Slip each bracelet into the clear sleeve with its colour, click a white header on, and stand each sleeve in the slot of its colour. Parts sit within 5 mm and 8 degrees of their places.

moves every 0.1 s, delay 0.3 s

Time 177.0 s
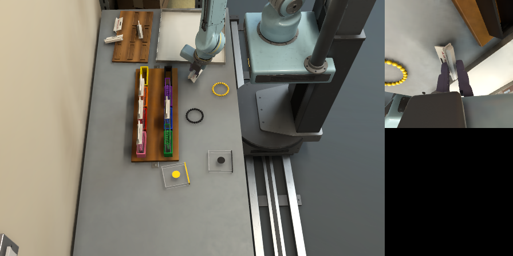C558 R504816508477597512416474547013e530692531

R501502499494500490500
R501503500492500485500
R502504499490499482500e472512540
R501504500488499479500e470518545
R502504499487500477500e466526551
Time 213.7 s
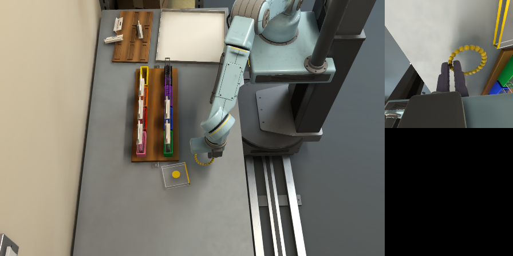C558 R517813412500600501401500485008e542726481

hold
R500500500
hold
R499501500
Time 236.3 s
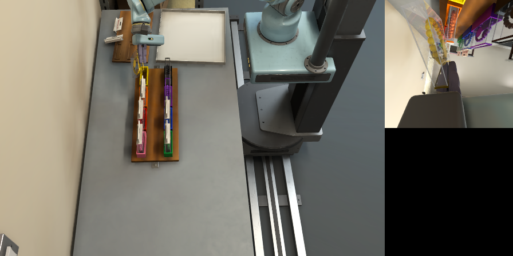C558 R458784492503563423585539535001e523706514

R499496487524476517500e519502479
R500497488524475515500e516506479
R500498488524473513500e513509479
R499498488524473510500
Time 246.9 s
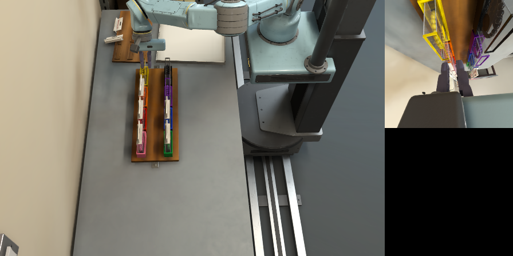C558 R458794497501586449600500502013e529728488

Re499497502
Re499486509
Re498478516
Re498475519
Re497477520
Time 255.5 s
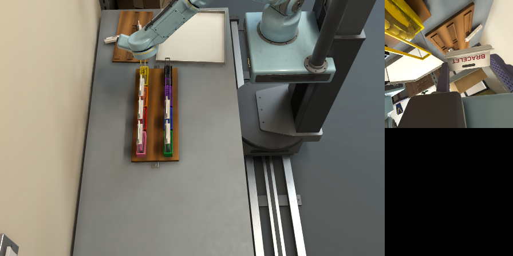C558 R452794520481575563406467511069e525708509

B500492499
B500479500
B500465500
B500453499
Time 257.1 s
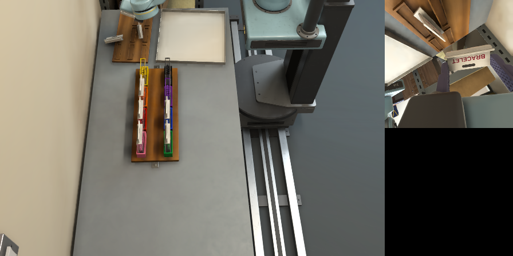C558 R450795564482575563406467512069e523708553

R504498491503492499500
R509496481506483498500
R514493469509473498500
R517491463512466497500
R519491458513462498500
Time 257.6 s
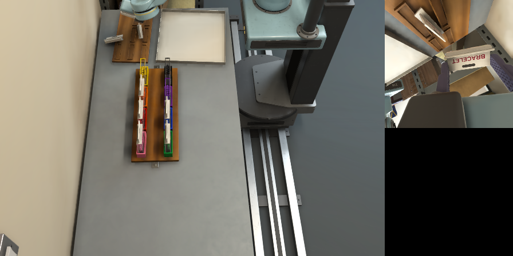C558 R451794562477574563405468503069e527707550

R518492458513462499500
R518493458513462499500
R518493458512463500500
R518495458511463501500
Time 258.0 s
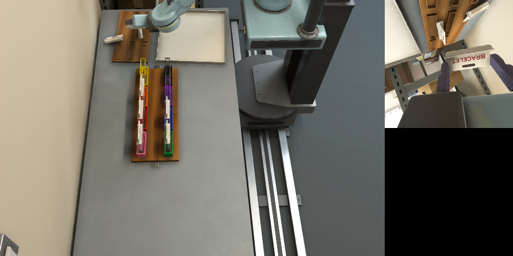C558 R458791545448565556416475451069e541702543

R518496458511463502500
R518498459510465504500
R517501462509468504500
R512505472507476503500
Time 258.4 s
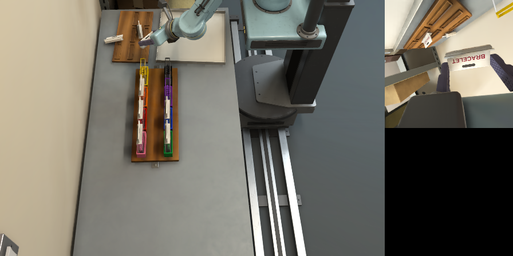C558 R466788527423556530457488411069e554698539

R507507483504485502500
R503505492502492501500
R501502497
hold
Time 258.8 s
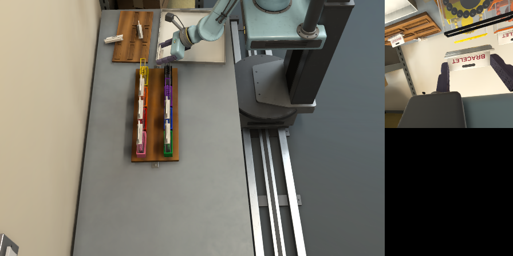C558 R472789513414550502497499400069e560698536

hold
hold
hold
R500499500
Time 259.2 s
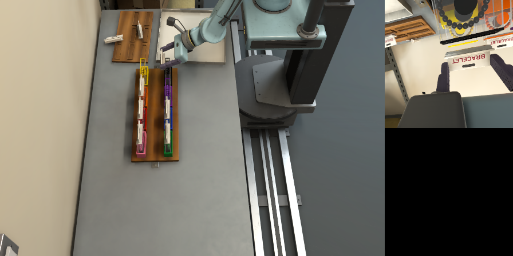C558 R473790511413550499501500400069e560699536

R500499499
hold
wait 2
R504501500
R508503500
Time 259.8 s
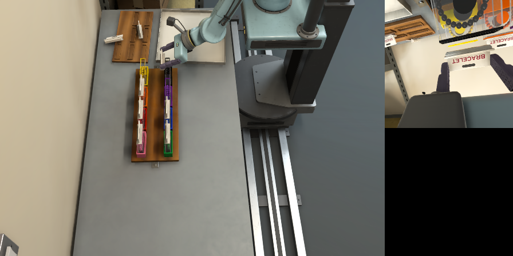C558 R473790511413550499501500400069e560699536

R511504500
R510505500501500501500
R506508499
R502511500
R500511501
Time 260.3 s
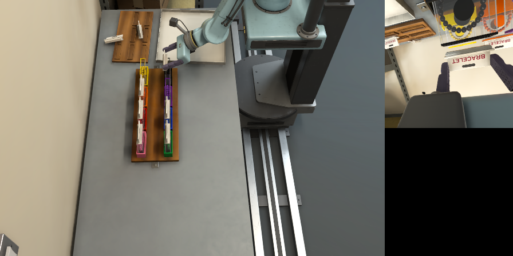C558 R476791511413550499501500400069e562699535

R500511500
R500513500
R501518500
R501521500502499497500
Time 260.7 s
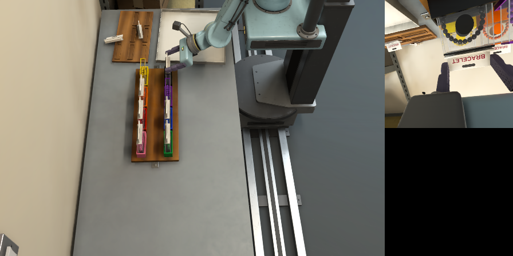C558 R477795511413548499501500400069e561701533

R501522500
R500518500
R500518500
hold
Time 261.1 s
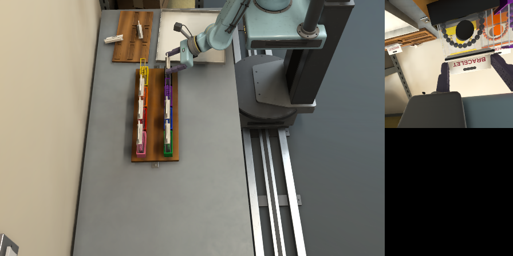C558 R477797511411546498501498400069e560703531

hold
R500512500
R500505500
R500499500
R500494500
R500493501
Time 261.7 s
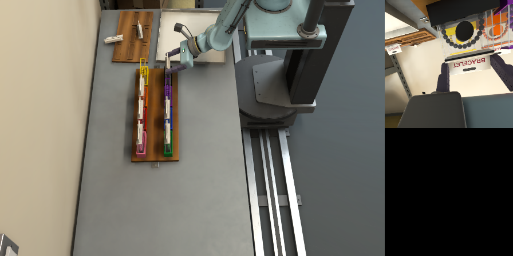C558 R477797511411546498502498400069e560703532

hold
hold
hold
R501503500
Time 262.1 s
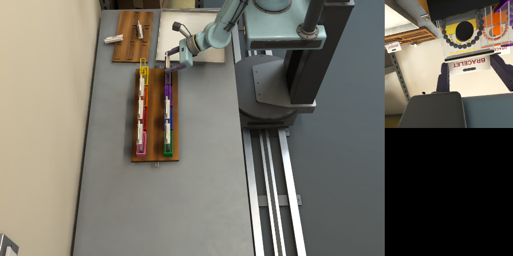C558 R477795511413549498502500400069e561701534

R501506500
R501507500
R501504500500500499510
hold
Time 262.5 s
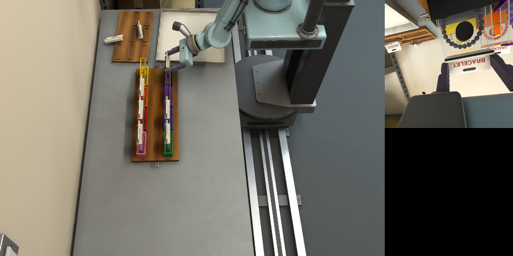C558 R477796511413549498502500400069e560702533

R500502500
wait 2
R501501500501500500500
R503500500
R507498500
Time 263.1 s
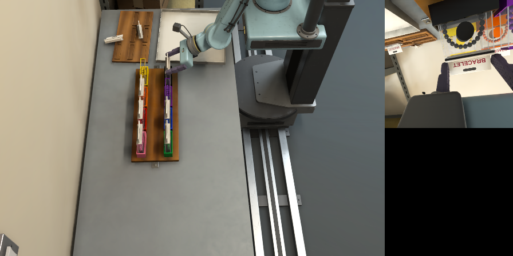C558 R477796511413549498502500400072e560702533

R511495500
R515492500
R514489502
R507480506501505499500
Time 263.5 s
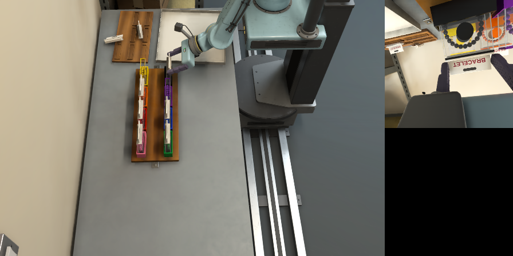C558 R480795511413549499502501400072e562701533

R497472511501511499460
R489475517502518497460e495488515
R486483525503524495460e481494514
R484490530502529493460e476499510
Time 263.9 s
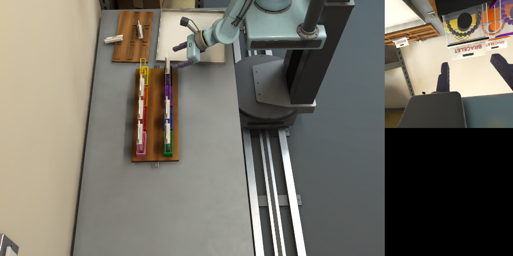C558 R483787513413550506494501400069e567695538

R484496533500532491469
R484503535498534489500
R483507536496534488500
R483510535492532487500
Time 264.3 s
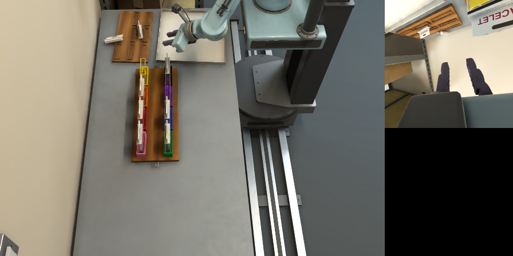C558 R477782526429557540455506411017e557694542

R483513534489531486500
R482516534485529486500
R480519533480527488500
R479521533476525490500
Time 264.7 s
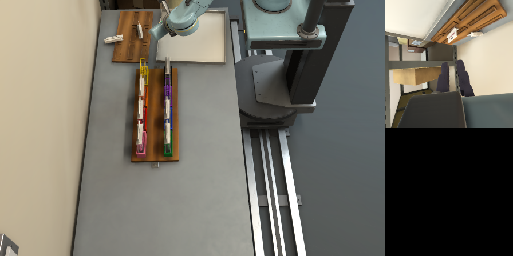C558 R470786541467573559419511442014e541699547

R478522532473522493500
R478525530471519496500
R479527527471515500500
R483525521476510502500
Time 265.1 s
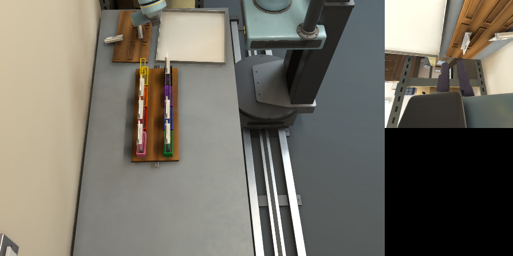C558 R461795555499593536404510472014e523701564

R489520514485506502500
R495514506493503502500
R498506501497501501500
hold
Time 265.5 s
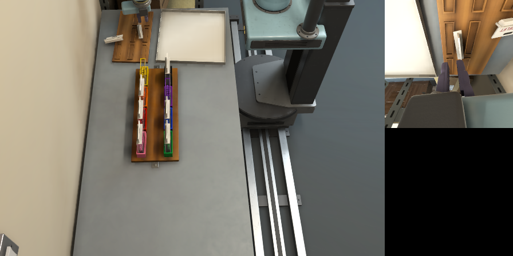C558 R454805565501600503401502487014e513702582

hold
hold
hold
hold
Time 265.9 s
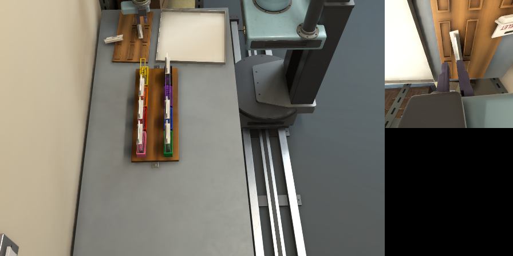C558 R453806565500600500401500487014e513702584

R501501500
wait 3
R493505497500498500500
R487510494
R488515495500498500500
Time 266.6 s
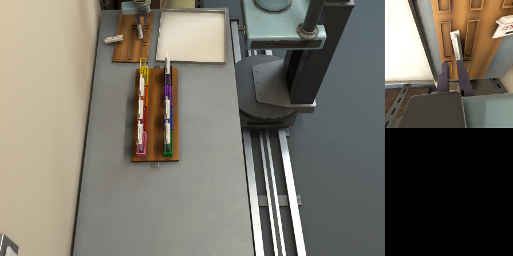C558 R454807565500600501401500487014e513702584

R494516498
R497517500
R499515500
R500509500
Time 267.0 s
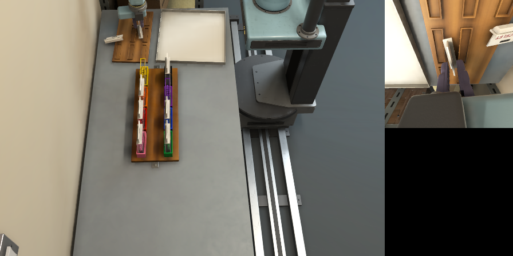C558 R449812564500600501401500484014e508708582

hold
hold
R500500500500500500486
hold
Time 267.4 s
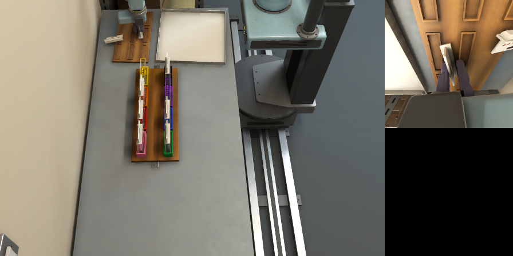C558 R449816564500600500401500485014e506710582

hold
hold
hold
hold
hold
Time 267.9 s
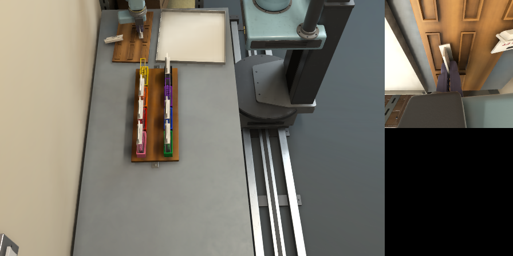C558 R449816564500600500401500485002e506710582

hold
R500491499
R501482496
R501474483499501500500
R502472470500502500500
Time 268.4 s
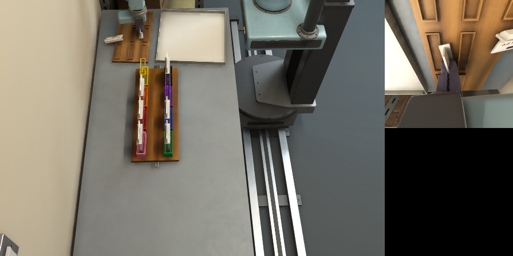C558 R449816564500600500401500485002e507710582

R502472460500503500500
R502474455500503500500
R502476453500503500500e510501473
R503478452500503500500e509504472
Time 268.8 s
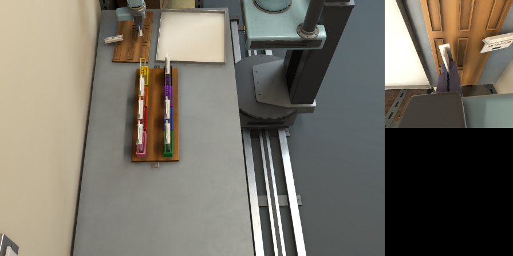C558 R450805554500600500401500487002e512706577

R503480451500503500500
R502482450500503500500
R502484449499503500500
R503488450499503500500
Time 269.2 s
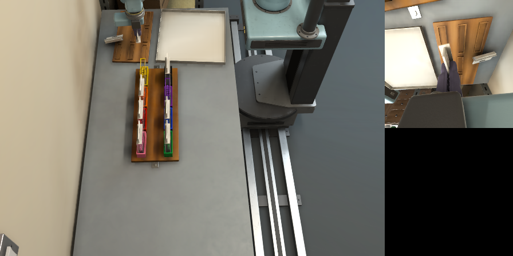C558 R450794534500600500400500491002e515707566

R502494453500503500500
R502501459500503500500
R501507473
R501511486
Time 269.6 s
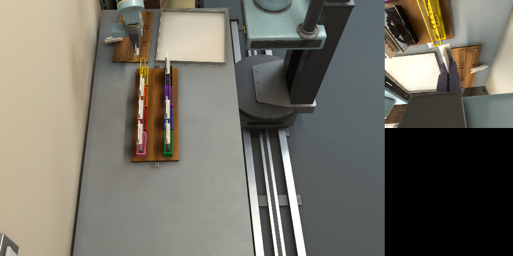C558 R451788512500600500400500496002e516716554

R500508495
hold
hold
hold
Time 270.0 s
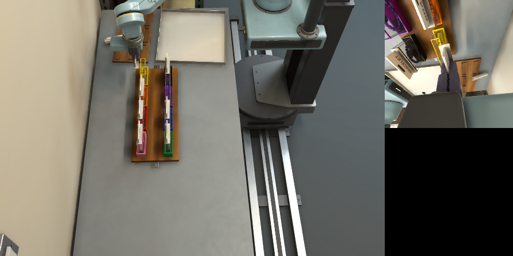C558 R451791502500600500400500498002e515722549

R504502501
R509504502
R512505502501500500500
R511505502
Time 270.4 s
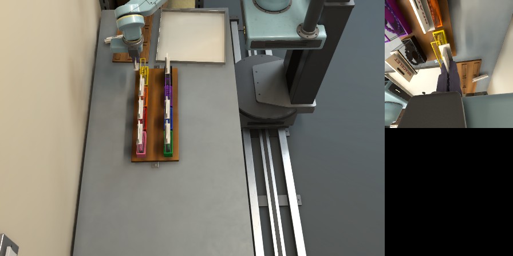C558 R452792502500600500400500498002e515721549

R507508501
R502510500
R500511499
R500511500
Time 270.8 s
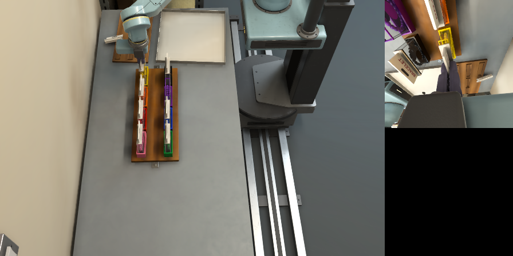C558 R456795502500600501400500498002e518718549

R500512500
R500515500
R500519500
R500522500
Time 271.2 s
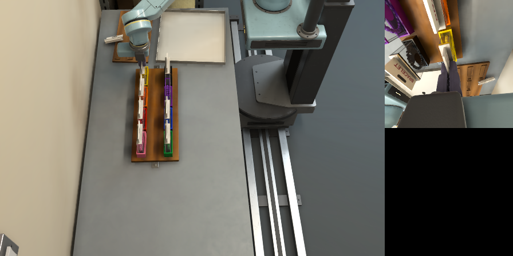C558 R456798502500600500400500498002e517719549

R500522500
hold
hold
R500523501
R500524501
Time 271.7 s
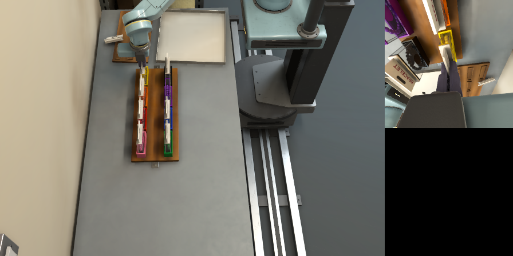C558 R456798502499600500400499498002e517720549

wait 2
R500516500
R500508500
R500500501
R500494501501500500500
R500493501
R501495500
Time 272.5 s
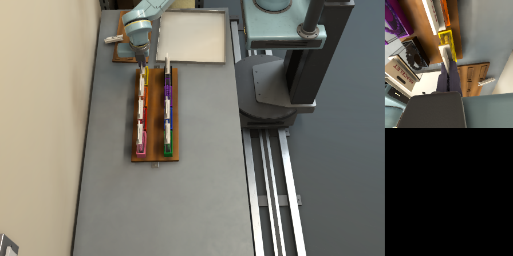C558 R456798502500600500400500498002e517719549

R500499500
hold
hold
R500503501
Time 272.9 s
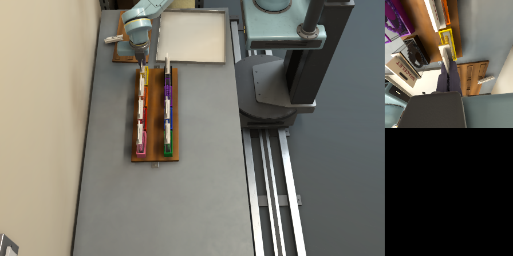C558 R456796502500600500400500498002e517718549

R500505502
R500505502
R500504502501500500510
R500503502501500500508
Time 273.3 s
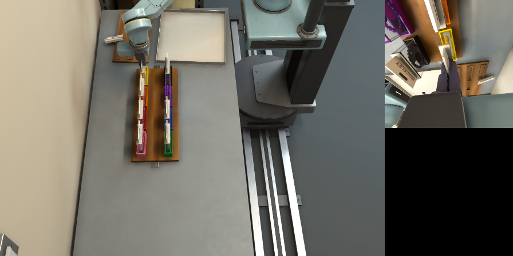C558 R456797502500600500400500498002e517718549

hold
hold
hold
hold
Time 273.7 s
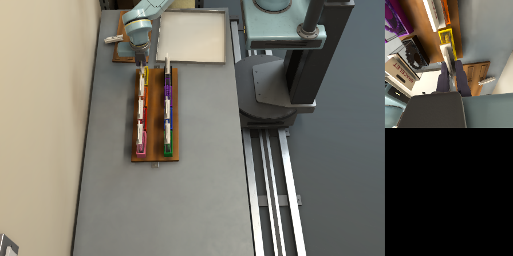C558 R456798503500600500400500498014e517719550

R501499499
R503496498
R503491498
R501487499
R500483500
R499482502500501500508
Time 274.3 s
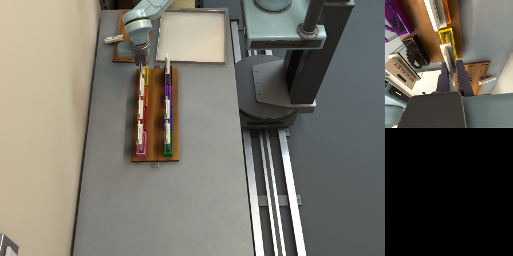C558 R457797503500600501400500498014e518718549

R495481508500508500500
R489482517500516500500
R482490529500528499500
R477501538499537499500
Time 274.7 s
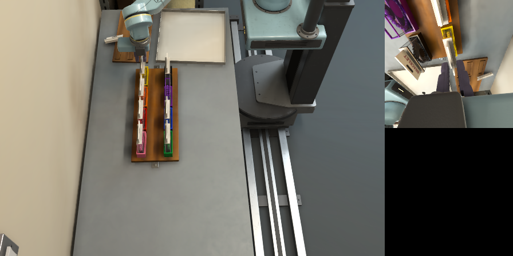C558 R457789503500600501400500500016e519715551

R473510543499541499500e490502511
R474513542499541499500
R474518541500540499500
R474520541500539498500
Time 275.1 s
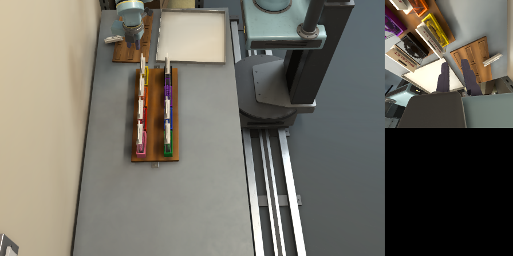C558 R448787517501600500410501544022e516714556

R474521539500538498500
R475524538500537499500
R477524533500532499500
R480522527500526499500
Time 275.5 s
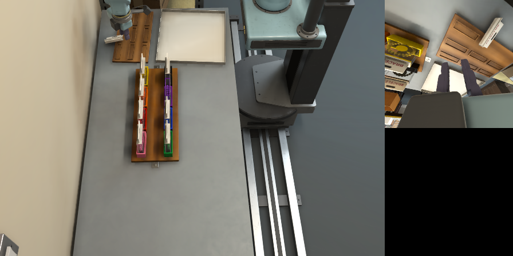C558 R438794535502600498451503587022e509719561

R485519517500517499500
R491514509501509500500
R496507503500504500500
R499502501500501500500
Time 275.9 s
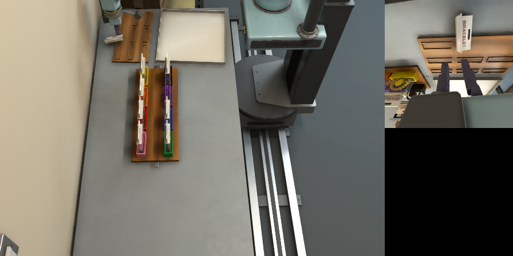C558 R428804548503600497494503600022e502728565

hold
hold
R500507499
R501514499
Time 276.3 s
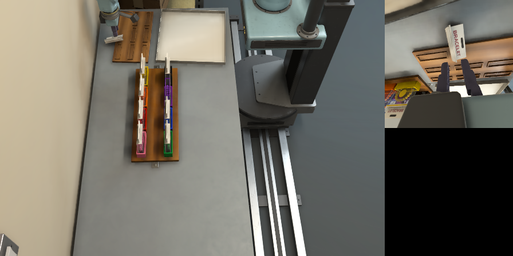C558 R427807550503600497500503600022e501730565

R501517500500501500500
R501515500
R500512500
R500510499
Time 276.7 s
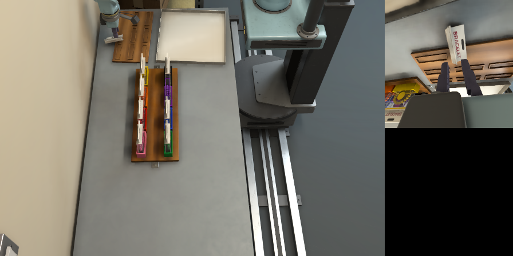C558 R427811549503600497500503600022e501732564

R500506500
hold
hold
R500499500500500500478
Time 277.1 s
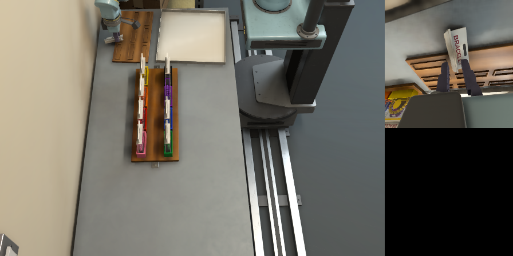C558 R427816549503600497500503600022e500734564

hold
hold
hold
hold
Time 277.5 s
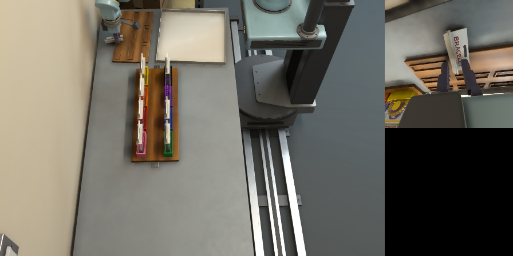C558 R427816549503600497500503600019e500734564

hold
hold
hold
R500494500
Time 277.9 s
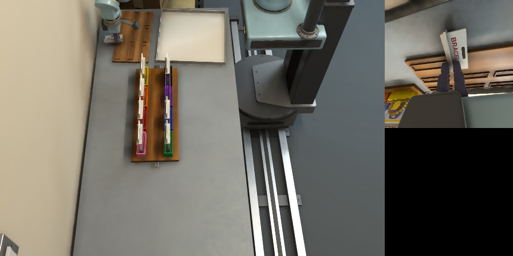C558 R427816549503600497500503600008e500734564

R499486501
R500480501
R503477499499499500500
R511469493498498501500
R520463487498497501500
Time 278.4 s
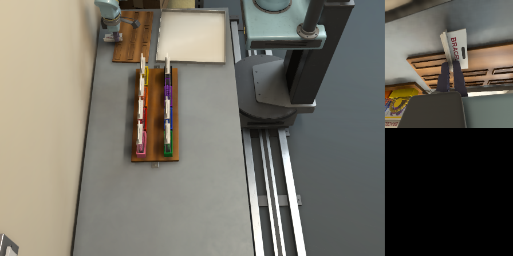C558 R427812550503600497500503600008e501731565

R529463481497495501500
R535467477497494501500
R539471475496493501500e534463493
R541474472496493501500
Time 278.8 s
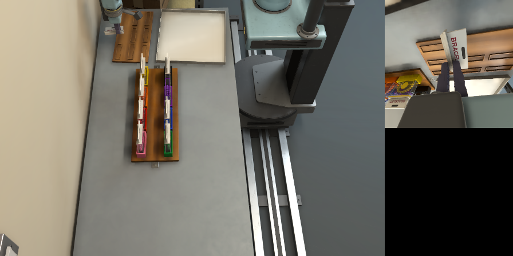C558 R433798545502600495497505600008e509717564

R543478472496493502500
R543481472495493502500
R544485471495493502500
R544488470495492502500
